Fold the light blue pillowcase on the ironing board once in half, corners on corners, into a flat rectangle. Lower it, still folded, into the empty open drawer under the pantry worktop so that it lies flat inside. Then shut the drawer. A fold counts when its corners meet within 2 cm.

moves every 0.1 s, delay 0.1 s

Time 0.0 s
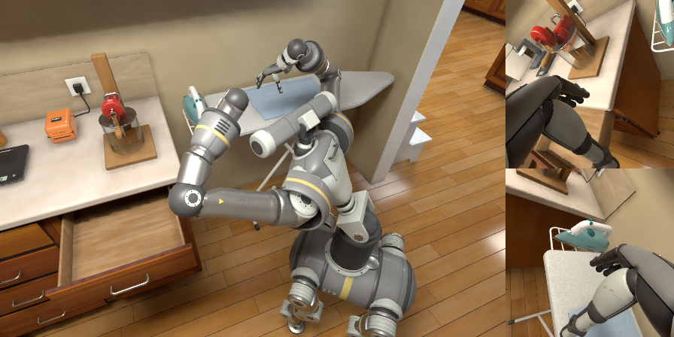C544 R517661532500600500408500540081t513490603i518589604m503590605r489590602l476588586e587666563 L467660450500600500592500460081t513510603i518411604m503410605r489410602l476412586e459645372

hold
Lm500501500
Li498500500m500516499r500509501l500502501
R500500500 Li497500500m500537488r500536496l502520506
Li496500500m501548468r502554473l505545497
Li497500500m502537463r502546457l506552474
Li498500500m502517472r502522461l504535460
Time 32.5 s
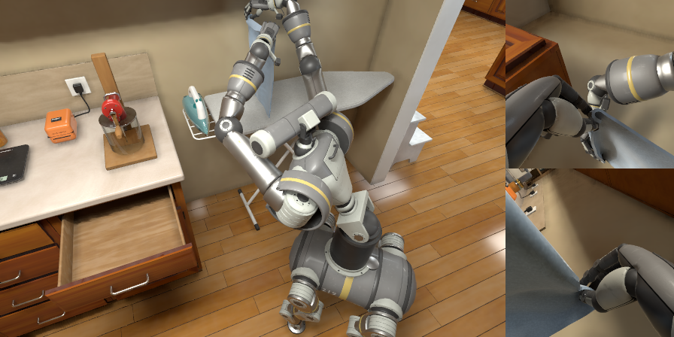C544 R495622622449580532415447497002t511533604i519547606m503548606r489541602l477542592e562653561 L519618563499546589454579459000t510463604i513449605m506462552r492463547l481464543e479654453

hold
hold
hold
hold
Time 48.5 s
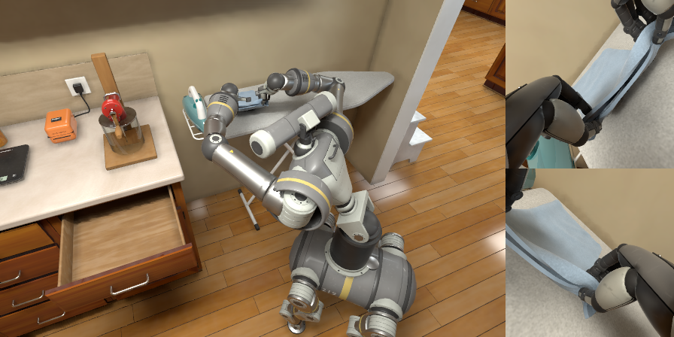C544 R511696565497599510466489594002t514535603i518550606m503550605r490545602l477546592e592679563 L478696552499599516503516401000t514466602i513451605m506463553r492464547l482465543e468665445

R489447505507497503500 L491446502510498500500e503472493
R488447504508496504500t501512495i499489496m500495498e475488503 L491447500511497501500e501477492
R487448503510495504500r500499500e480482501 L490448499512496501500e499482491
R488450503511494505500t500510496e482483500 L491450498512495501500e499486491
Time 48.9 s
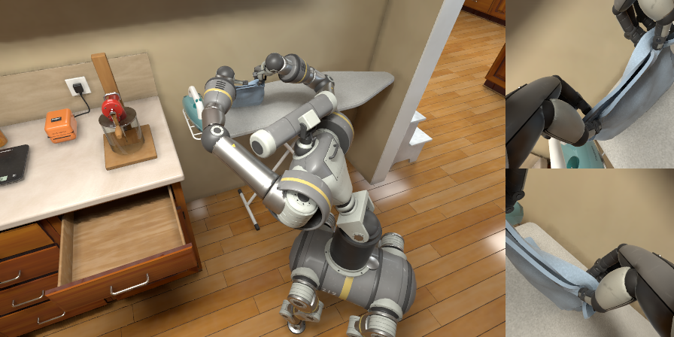C544 R505672568492598519463479590002t514535603i518550606m504549605r490544602l477545592e580676565 L474672554497595531505531405000t514466602i513451605m506463553r492464547l482465543e469654442

R489454503511494505500i499490496m500496498 L491454497512494501500e498491492
R491463502510495504500t500509497i499490497 L493463497510495501500e498494493
R493473501507496504500 L494474496507497501500e498497495
R496486501504497502500t500509497i500491497 L496486498504498500500e499499498
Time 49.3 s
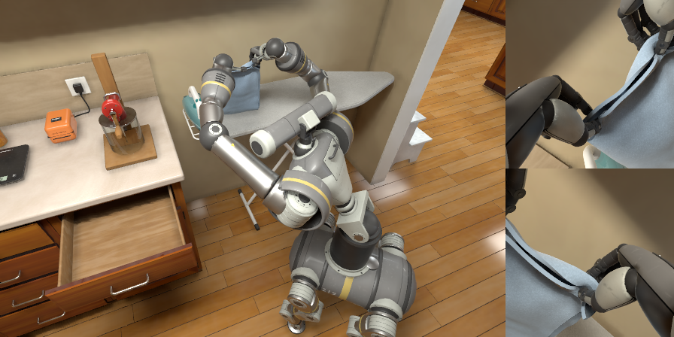C544 R500651569483593534457462582002t514535603i517550606m503549605r490543602l477545592e572669565 L470651553493588546512547412000t513466602i514451605m506463553r492464547l482465543e469649438

Rt500508497m501497499l500499500 L499496500e499502499
Rt500506498i500492498r500499500
Rt499505499i499494498m500498500
Rt499504499
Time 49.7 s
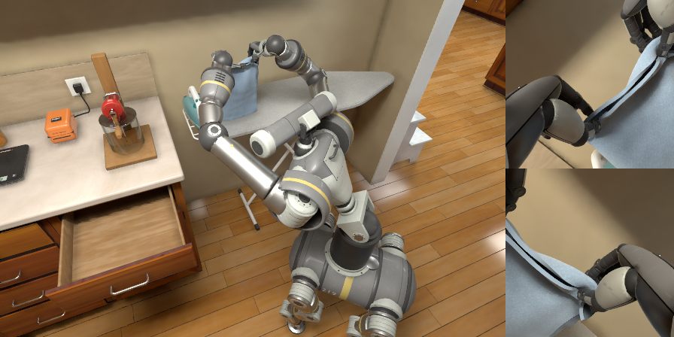C544 R499648569481591536456459580002t514534603i518549606m504549605r490543602l477545592e571668565 L469648553492587549514550414000t513466602i514451605m506463553r492464547l482465543e468649438

Rt499503499
Rt499502499i500496499r500499500l500499500
hold
Rt499502500
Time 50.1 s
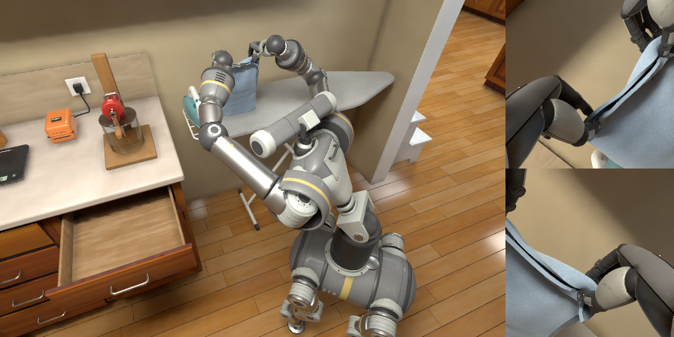C544 R499648569481591536456459580003t513533604i517548606m503548605r490542602l477544592e571668565 L469648553492587549513550414000t513466602i514451605m506463553r492464547l482465543e469649438

Rt499501500i500497499
hold
hold
hold
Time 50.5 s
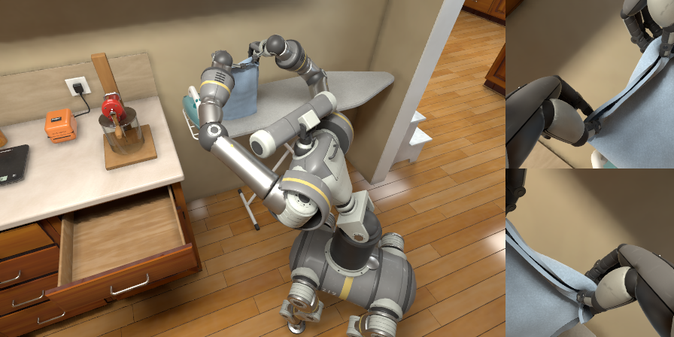C544 R499648569481591536456459580004t513531605i518547606m503547605r490542602l477543592e571668565 L469648553492587549513550414000t513466602i514451605m506463553r492464547l482465543e469649438

hold
hold
hold
hold
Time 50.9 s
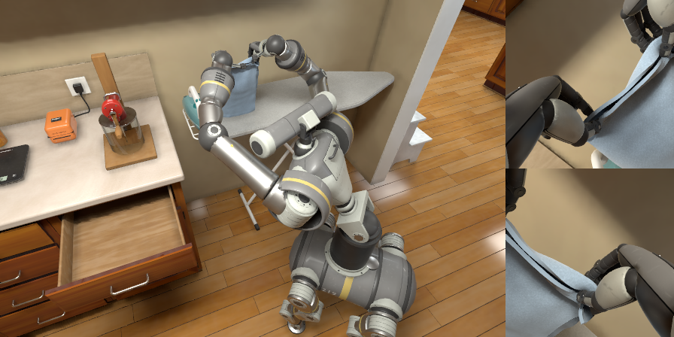C544 R499648569481591536456459580004t513531605i518547605m503547605r490542602l477543592e571668565 L469648553492587549513550414000t513466602i514451605m506463553r492464547l482465543e469649438

hold
hold
hold
hold
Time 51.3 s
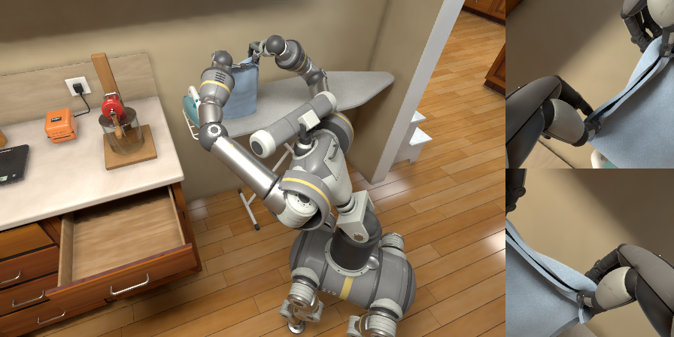C544 R499648569481591536456459580004t513531605i518547605m503547605r490542602l477543592e571668565 L469648553492587549513550414000t513466602i514451605m506463553r492464547l482465543e469649438

hold
hold
hold
hold
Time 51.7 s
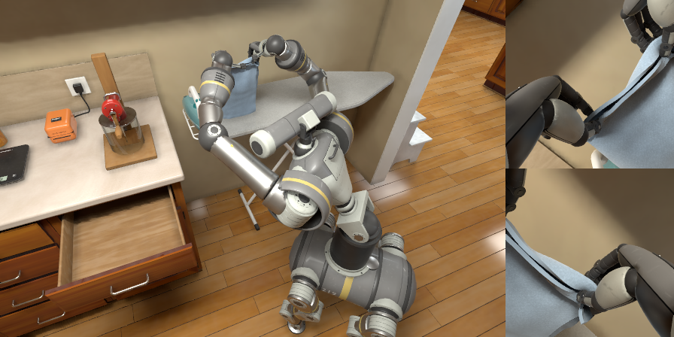C544 R499648569481591536456459580004t513531605i518547605m503547605r490542602l477543592e571668565 L469648553492587549513550414000t513466602i514451605m506463553r492464547l482465543e469649438

hold
hold
hold
hold
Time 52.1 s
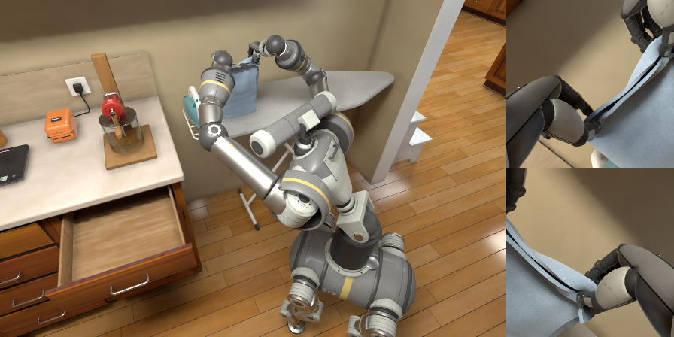C544 R499648569481591536456459580004t513531605i518547605m503547605r490542602l477543592e571668565 L469648553492587549513550414000t513466602i514451605m506463553r492464547l482465543e469649438

hold
hold
hold
hold
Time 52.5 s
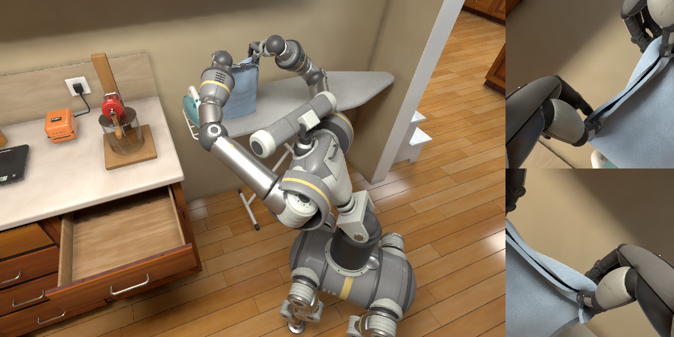C544 R499648569481591536456459580004t513531605i518547605m503547605r490542602l477543592e571668565 L469648553492587549513550414000t513466602i514451605m506463553r492464547l482465543e469649438

hold
hold
hold
hold
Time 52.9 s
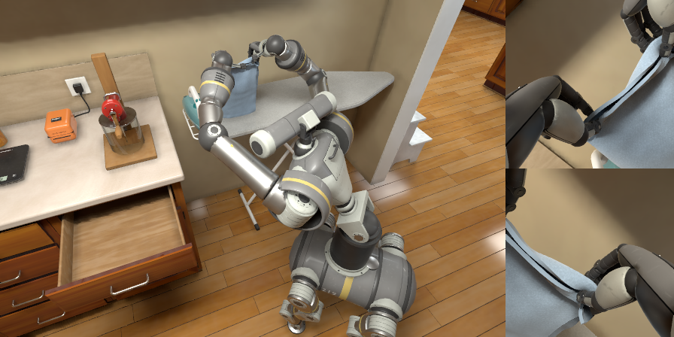C544 R499648569481591536456459580004t513531605i518547605m503547605r490542602l477543592e571668565 L469648553492587549513550414000t513466602i514451605m506463553r492464547l482465543e469649438

hold
hold
hold
hold
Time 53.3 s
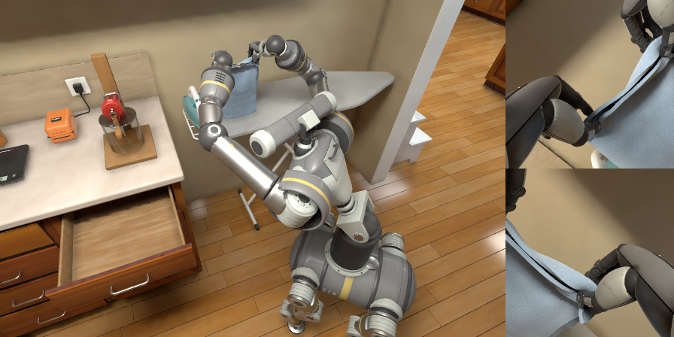C544 R499648569481591536456459580004t513531605i518547605m503547605r490542602l477543592e571668565 L469648553492587549513550414000t513466602i514451605m506463553r492464547l482465543e469649438

hold
R495497492501497501500 L497498489501497501500e495492486
R489495483502493502500t500506498i500496499m500499500 L494495476502494501500e489487473
R484492472503490503500t501513495i500493497m500497498 L490491462502491501500e486486463
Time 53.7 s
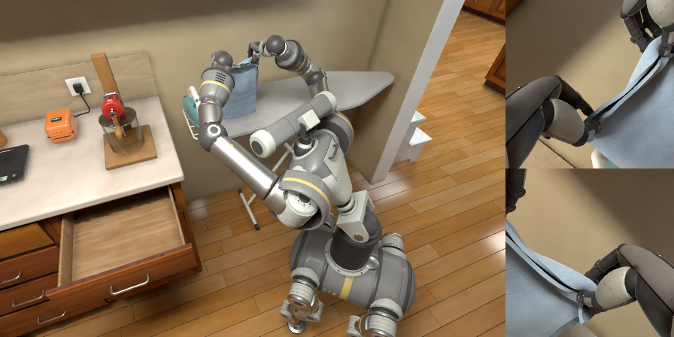C544 R498648568480591536455458579004t513531605i518547605m503547605r490542602l477543592e571668565 L469648551490587549515550415000t513466602i514451605m506463553r492464547l482465543e468648435

R480491467503487503500t502520492i499489496m501495498 L487492455502488501500e484491458
R476490462503485503500t502520491i499488495 L486491449503486501500e484495455
R475491457503484503500 L486491444503486501500e483505457
R473492454503484503500m500495498 L486492442502486501500e482517461
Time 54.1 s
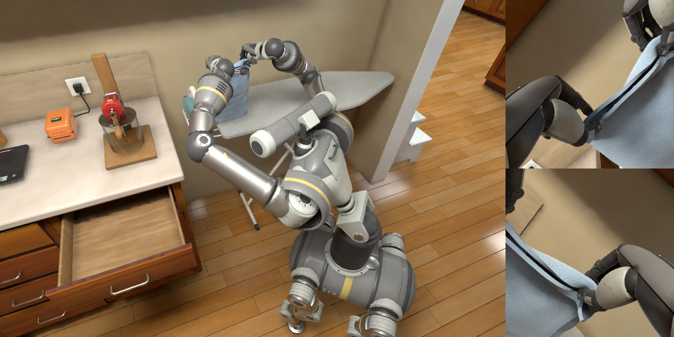C544 R488643552467588535441452565000t513534604i518547605m504546605r490542602l477543592e560665564 L462643529479584551530555422000t513466602i514451605m506463553r492464547l482465543e459645413

R472494454502484503500 L485495442502485500500
R472497453502484503500t501519491l500499500 L485497442502485500500
R473498452502485502500r500499500 L486498441501485500500e494508460
R473500452502485502500 L487500441500485499500i503518492e496510463
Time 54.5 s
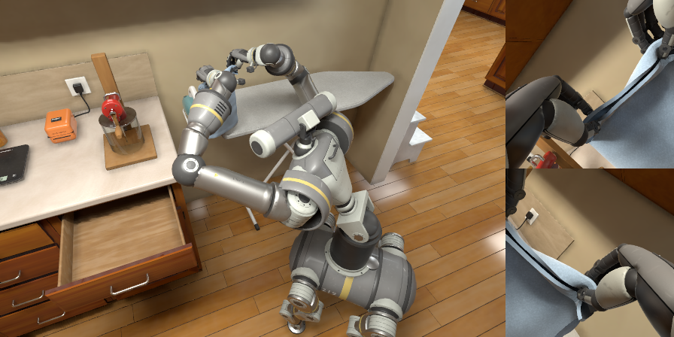C544 R477641533457585530431447549000t514534604i518547606m503546605r490542602l477543592e549663561 L456641506468582548544558431000t512466602i514452605m506463553r492464547l482465543e455648399

R472502452502485502500 L486502442500486499500e500506458
R471502450501486502500 L486502442499486499500
R471502448500486501500e465496481 L487502442498486499500i502518492
R472504448500486501500e468496480 L487503443498486499500
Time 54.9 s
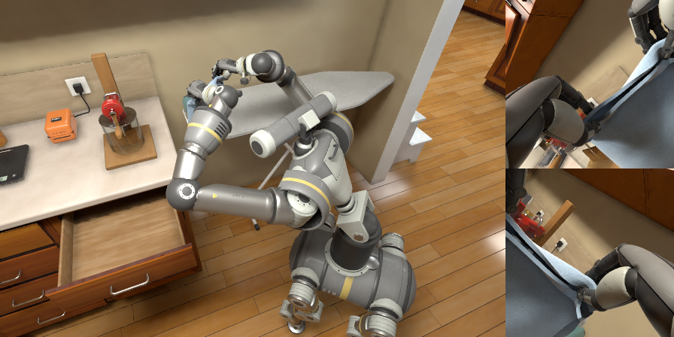C544 R464641511449583521423444531000t514534604i518547606m503545605r490541602l477542592e534661555 L450641479459582541559558443000t512466602i515452605m506463553r492464547l482465543e454652380

R472504449500486501500e468499478 L488504443498485498500e506513466
R472505448500485501500e468501476 L489504443498485498500t504485494i504518492
R471506448500485502500e470503476 L489506445498485498500
R472507449500484502500e472506476 L491507447498484498500
